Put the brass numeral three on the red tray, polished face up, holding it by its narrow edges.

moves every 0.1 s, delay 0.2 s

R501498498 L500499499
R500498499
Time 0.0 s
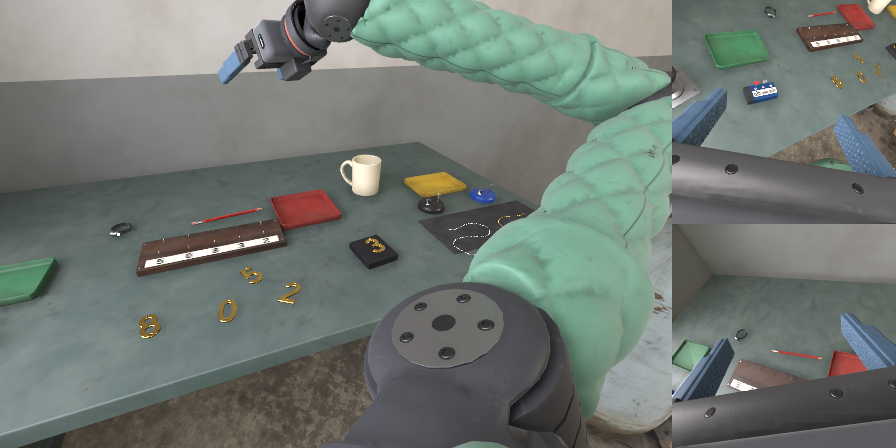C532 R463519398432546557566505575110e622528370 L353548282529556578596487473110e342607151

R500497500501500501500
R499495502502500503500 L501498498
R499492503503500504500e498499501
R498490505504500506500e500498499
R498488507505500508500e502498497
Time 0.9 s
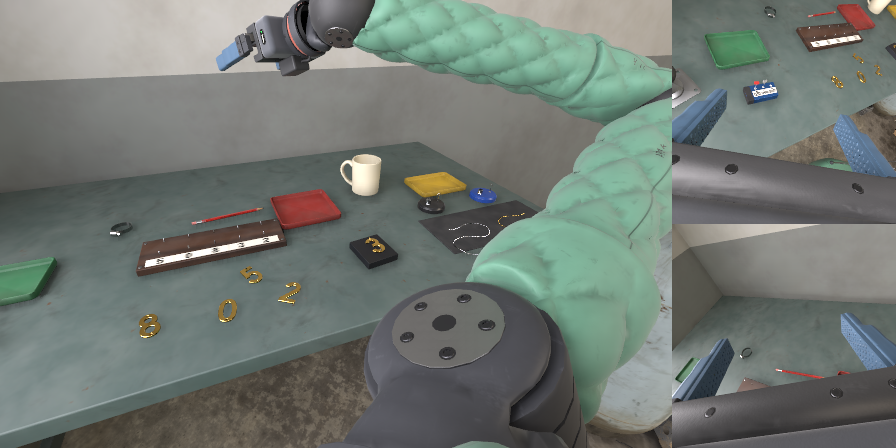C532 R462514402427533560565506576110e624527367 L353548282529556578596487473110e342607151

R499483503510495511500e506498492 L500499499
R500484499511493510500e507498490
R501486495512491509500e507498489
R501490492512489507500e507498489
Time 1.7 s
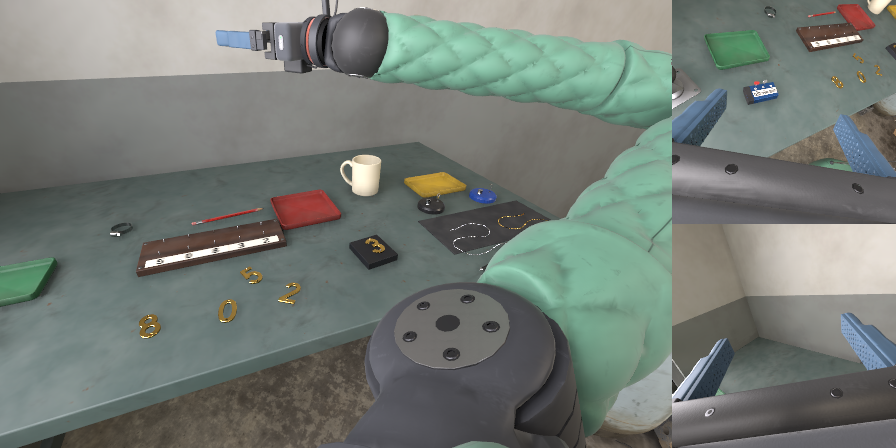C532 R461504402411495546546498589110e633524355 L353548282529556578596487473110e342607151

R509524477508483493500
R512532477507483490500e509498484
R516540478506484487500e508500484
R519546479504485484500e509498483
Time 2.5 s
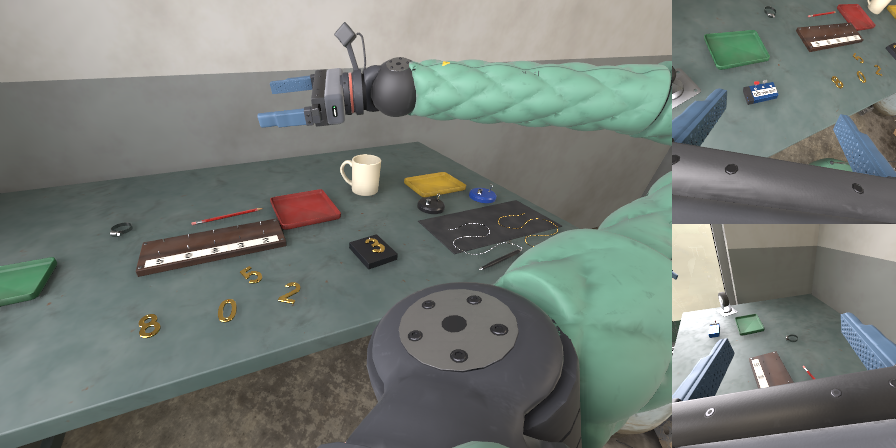C532 R471531386401515502498476597110e643524338 L353548282529556578596487473110e342607151

R538553491499494477500e505496486
R540551493499496477500e505496486
R542548494499497477500e504496487
R542543496498498478500e502496490
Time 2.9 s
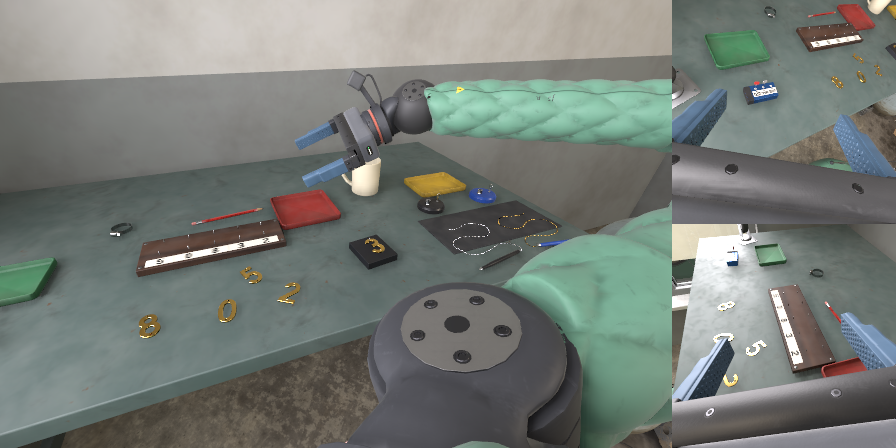C532 R485555381411545490479480596110e647525330 L353548282529556578596488473110e342607151

R540538497498499480500e502496491
R537532498499500482500e502497492
R534527498499501483500e501498495
R529521498499501486500e500498497
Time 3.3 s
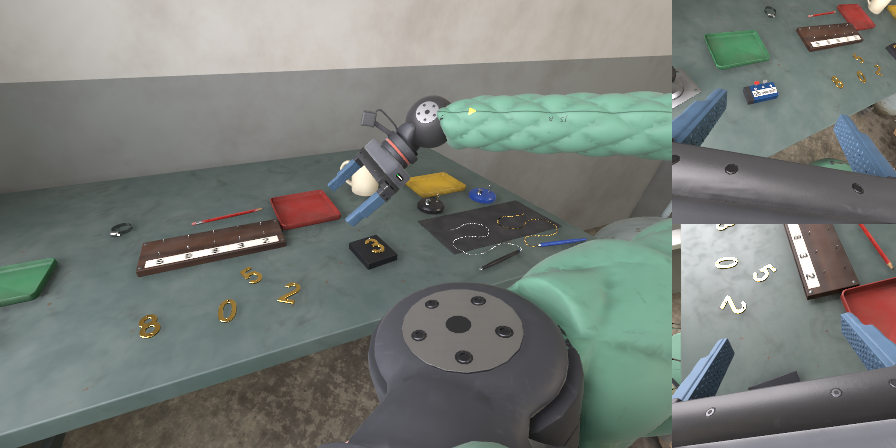C532 R503575380429569485471491595110e649525323 L353548282529556578596487473110e342607152

R523516499500501489500e500498498
R518511499500501492500e498498500
R512506499500500494500e499498502
R506502499500500497500e498498504
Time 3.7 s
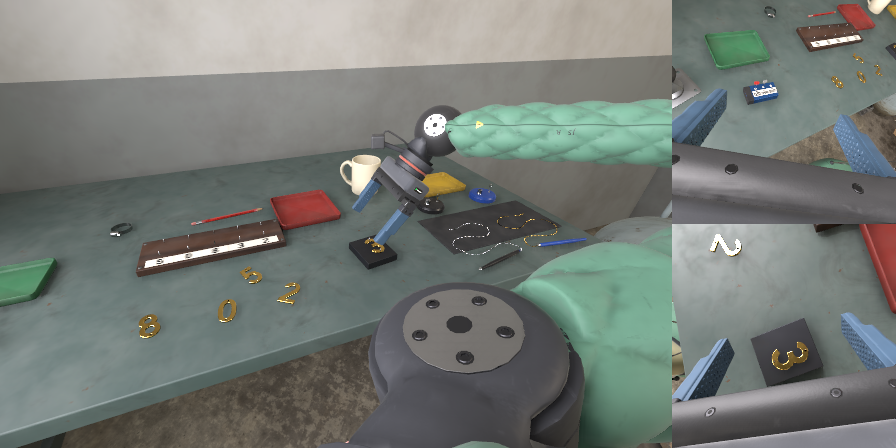C532 R515585380445582485472498596110e651525319 L353548282529556578596487473110e342607152

Re499500504
hold
hold
hold
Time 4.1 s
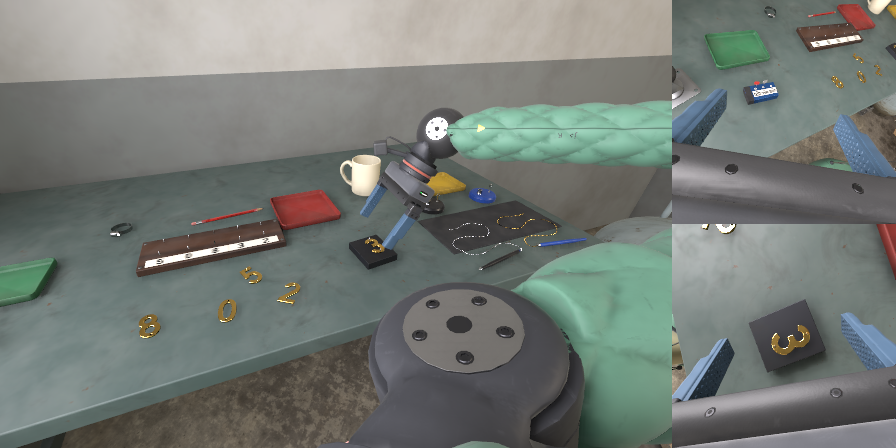C532 R519587380449585485472500596110e651525318 L353548282529556578596487473110e342607152

hold
R500497498
hold
R501497498
hold
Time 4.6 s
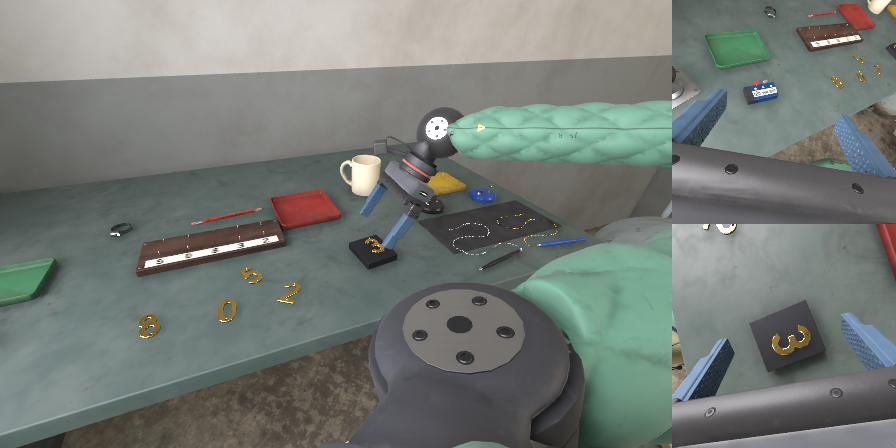C532 R519587379449585485472500596110e651525318 L353548282529556578596487473110e342607152

hold
R500499499500500500460
R500500499500500500460
R500502499500500500460
R499504499500500500460
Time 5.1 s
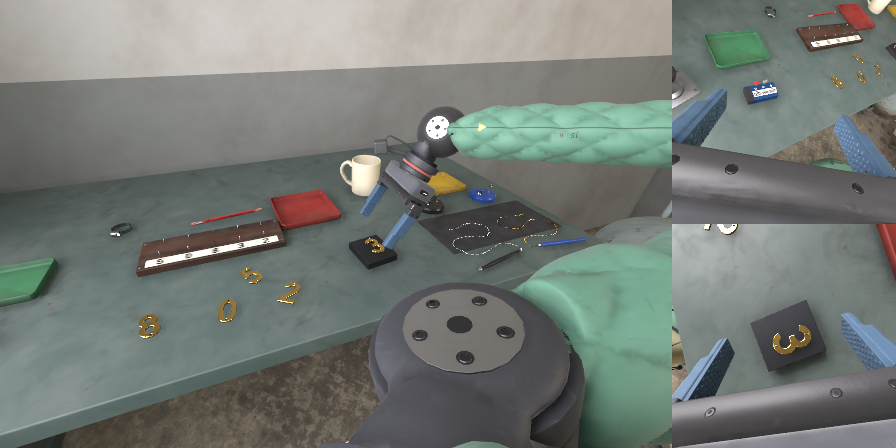C532 R519587379449585485472500596110e651525318 L353548282529556578596487473110e342607152

R499504499
R500504499
R500504499
R500504499
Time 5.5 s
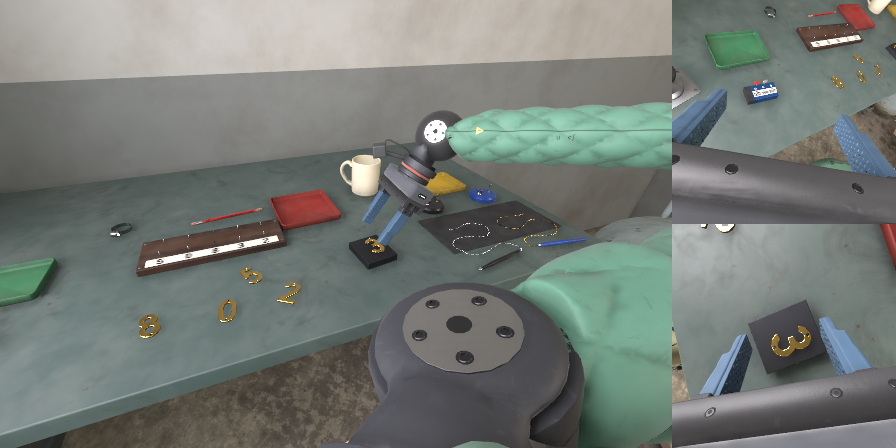C532 R518589380449585485472500596067e651525319 L353548282529556578596487473110e342607152

R500504499
R500504499
R499504499
R500504499
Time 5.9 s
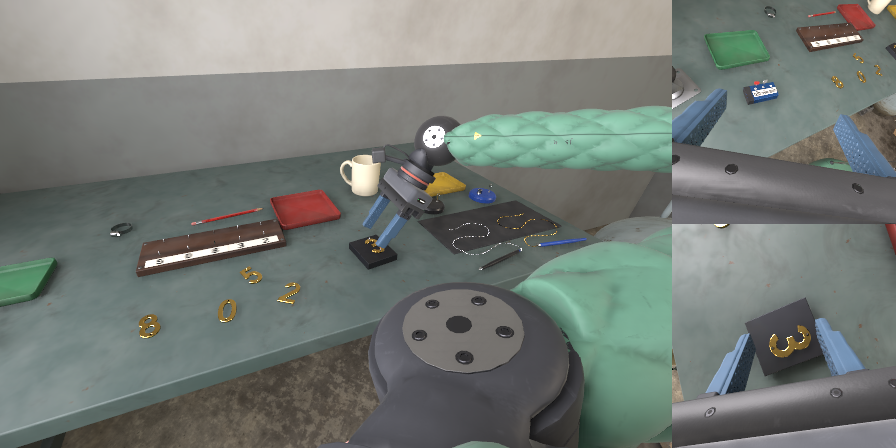C532 R518591380449585485472500596063e651525319 L353548282529556578596487473110e342607152

R500504499
R500504499
R500504499
R500503499
